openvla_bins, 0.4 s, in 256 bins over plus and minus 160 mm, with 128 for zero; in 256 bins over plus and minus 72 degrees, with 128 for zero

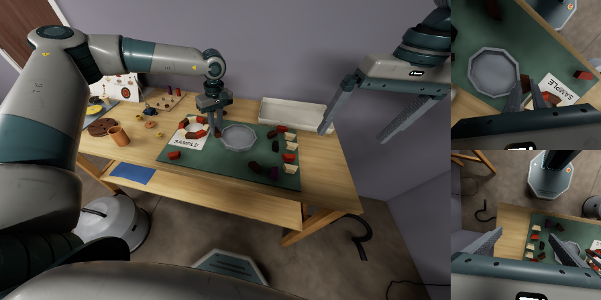R 314 -42 372, 0 66 75, -98 -16 14, 128. L -40 -85 645, -1 66 75, -85 39 -36, 23. Camera 519, 0 -66 -75

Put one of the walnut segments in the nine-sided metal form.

128 128 128 128 128 128 255 179 97 158 127 89 83 0
